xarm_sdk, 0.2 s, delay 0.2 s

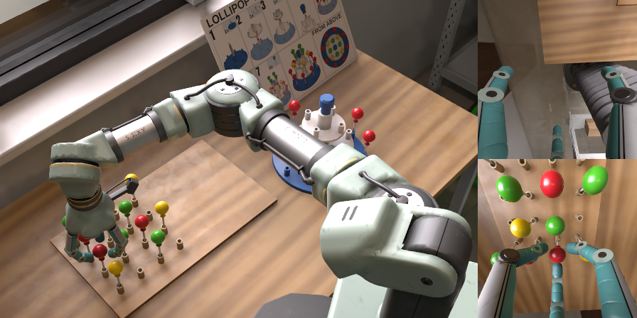R 557 -237 859, 0 0 -100, -46 89 0, 34, tips 0 -25 147, 22 12 146, -22 13 147. L 415 181 1103, 0 0 -100, 0 -100 0, 142, tips 0 82 147, 71 -41 147, -71 -41 147. Base. Camera 87 348 1887, 21 -64 -74, -95 -31 0
right.set_servo_cartesian([557.3, -237.3, 859.1, -179.8, -0.1, -152.4])
right.set_gripper_position(205)
right.move_thumb(0.0, -25.3, 146.8)
right.move_index(21.8, 12.0, 146.3)
right.move_middle(-21.6, 12.8, 146.8)
left.set_servo_cartesian([414.7, 181.0, 1102.7, -180.0, 0.1, 0.0])
left.set_gripper_position(850)
left.move_thumb(0.0, 82.0, 146.6)
left.move_index(71.1, -41.0, 146.5)
left.move_middle(-71.1, -41.0, 146.5)
base.move(0.0, 0.0, 0.0)

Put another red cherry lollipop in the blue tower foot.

right.set_servo_cartesian([557.3, -236.9, 854.4, -179.8, 0.0, -152.5])
right.set_gripper_position(107)
right.move_thumb(0.0, -15.7, 146.9)
right.move_index(15.4, 8.9, 146.4)
right.move_middle(-15.1, 8.7, 146.9)
left.set_servo_cartesian([414.4, 181.0, 1102.8, -180.0, 0.1, 0.0])
